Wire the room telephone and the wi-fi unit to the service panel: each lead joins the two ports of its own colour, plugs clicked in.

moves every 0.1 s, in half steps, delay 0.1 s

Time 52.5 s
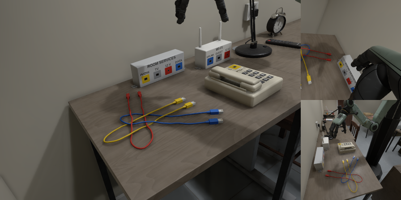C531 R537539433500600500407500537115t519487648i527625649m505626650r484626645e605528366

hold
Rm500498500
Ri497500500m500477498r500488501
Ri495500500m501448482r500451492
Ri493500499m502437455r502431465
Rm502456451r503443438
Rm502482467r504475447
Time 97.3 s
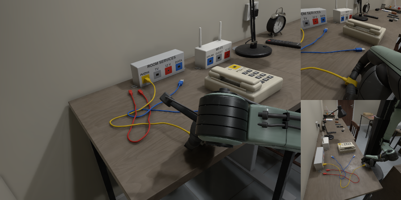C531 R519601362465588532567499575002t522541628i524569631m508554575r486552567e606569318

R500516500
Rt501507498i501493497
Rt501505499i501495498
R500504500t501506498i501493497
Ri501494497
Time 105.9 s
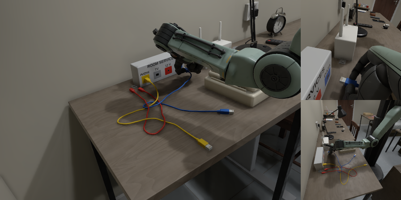C531 R527597463484590541591497542002t523540628i524569631m508554576r486552567e565554358

R499504512502484500500
R499502504502492500500t502514493i503486491m500500499
Rt501510495i502490494r500501499
Rt501508497i502492496
hold
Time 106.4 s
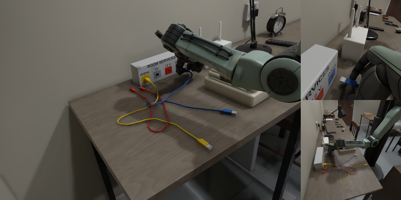C531 R527598465480590540585496552002t523540628i524569631m508554575r486552567e569556357

hold
hold
R496498509498502500500
R490496516497502497500
R487496519497502497500i501491495m500500501r500499501
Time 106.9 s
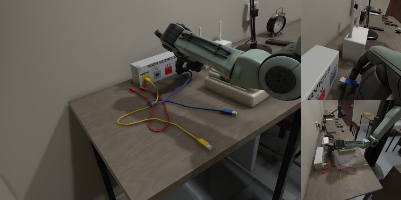C531 R526597466481590539586496551002t523540629i525569631m508554575r486553566e568555358

R489498518497502497500i501492495
R493498513
R494498509
R496500507
R497500505
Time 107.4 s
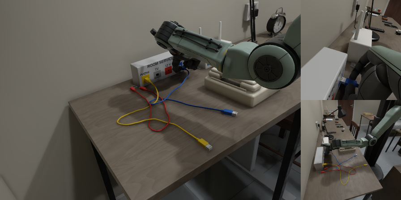C531 R524597470483591538586495550002t523540629i525569631m508554576r486552567e564551363

Ri502491495
Rt502510496i502489494
Rt502512495i502488493
Rt503514494i502486492
Rt503518491i503483489
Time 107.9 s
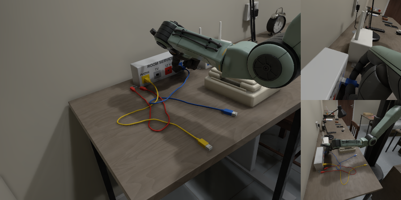C531 R524597470483591538586495550002t522540628i524569631m508554576r486552567e564550364

R497500505500502500500t504521489i505480487
R493500511500504500500t504522489i505479487
R491500512500508500500
R491500512500512500500
R490500514500510500500
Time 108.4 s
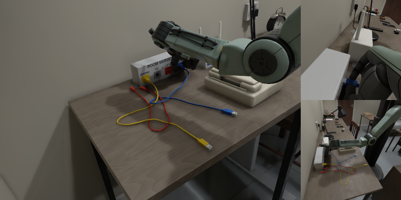C531 R523597471485591538589495546002t521541628i524569631m508554576r486552567e562548366

R490500516
R490500516500502500500
R490498516
hold
Rt505521488i505478486
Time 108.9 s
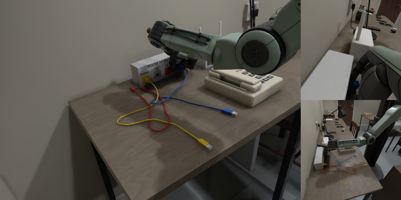C531 R522597473487591539590495542002t520541628i524570631m508554576r486552567e559544369

hold
hold
R496500507500494500500
R497500503500488500500
R500500502500488500500
